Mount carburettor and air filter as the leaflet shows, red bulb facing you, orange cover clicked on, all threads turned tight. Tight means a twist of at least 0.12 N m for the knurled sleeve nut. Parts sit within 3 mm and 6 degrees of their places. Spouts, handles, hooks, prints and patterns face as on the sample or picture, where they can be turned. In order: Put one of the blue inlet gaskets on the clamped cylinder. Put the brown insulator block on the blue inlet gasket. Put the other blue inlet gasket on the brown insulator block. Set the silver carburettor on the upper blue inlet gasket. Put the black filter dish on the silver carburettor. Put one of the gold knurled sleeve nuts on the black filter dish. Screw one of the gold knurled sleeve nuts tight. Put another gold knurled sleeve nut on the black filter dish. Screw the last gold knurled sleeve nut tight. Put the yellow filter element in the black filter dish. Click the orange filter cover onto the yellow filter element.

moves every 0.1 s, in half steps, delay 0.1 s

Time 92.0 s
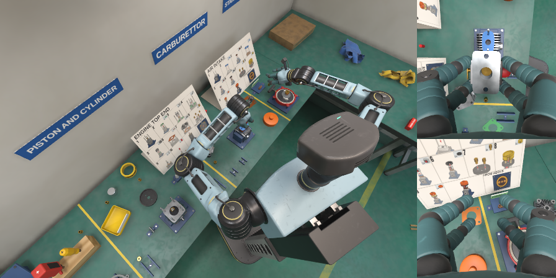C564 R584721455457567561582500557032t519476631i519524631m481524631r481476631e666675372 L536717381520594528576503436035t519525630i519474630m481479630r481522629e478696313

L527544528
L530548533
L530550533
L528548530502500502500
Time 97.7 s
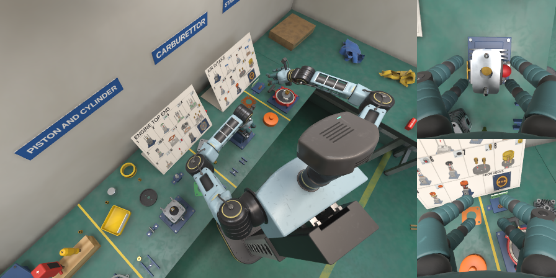C564 R584721455457567561582500557032t519476631i519524631m481524631r481476631e666675372 L544747391518594529577505436061t518539631i519462631m481464631r481536631e488704315

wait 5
L499498496
hold
hold
hold
L499476496
L499452496
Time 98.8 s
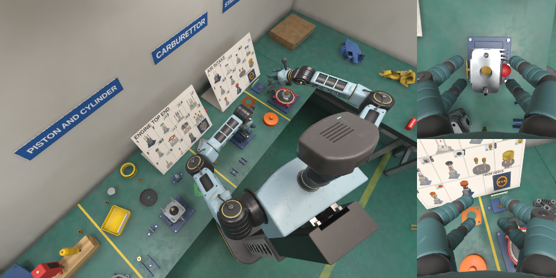C564 R584721455457567561582500557032t519476631i519524631m481524631r481476631e666675372 L544747391518594529577505436058t518537631i519463631m481463631r481537631e488704314

L498432498
L496424499
L491422502500498498500
L482416508500496498500t500506500i500495500m500494500r500506500
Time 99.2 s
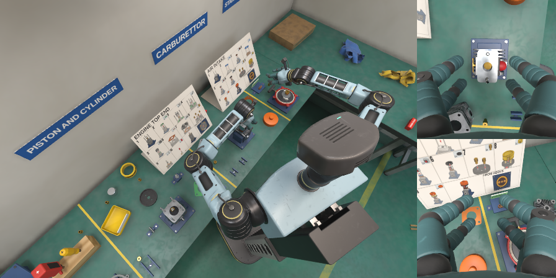C564 R584721455457567561582500557032t519476631i519524631m481524631r481476631e666675372 L544735391518594529577505436058t518537631i519463631m481463631r481537631e487700316

L468406518501492496500t500518500i500483500m500482500r500518500
L456396526501490494500t500523500i500477500m500477500r500523500e494456517
L447390528501488494500e495452515
L442388525503488495500e493450515
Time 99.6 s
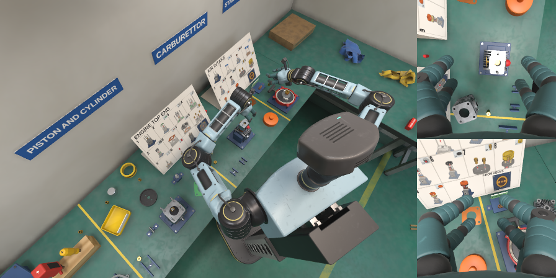C564 R584721455457567561582500557032t519476631i519524631m481524631r481476631e666675372 L538719395519593530580503440095t518557631i519446631m481445632r481554631e485693319

L431392516503484495500i500496500
L420402502505482495500r500502500
L406420482507480495500
L396440462509480496500
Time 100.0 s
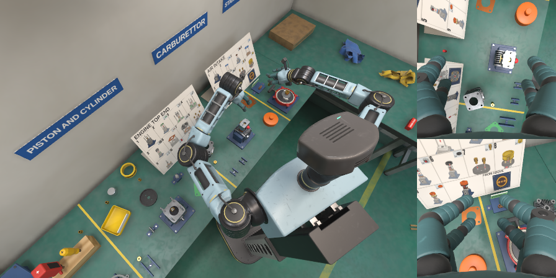C564 R584721455457567561582500557032t519476631i519524631m481524631r481476631e666675372 L528702398520592533585501447106t518561631i519439631m481439631r481560631e482685320

L391462447509480496500
L389480434507482497500e433520431
L390494428507482497500e437528421
L391500424506482499500
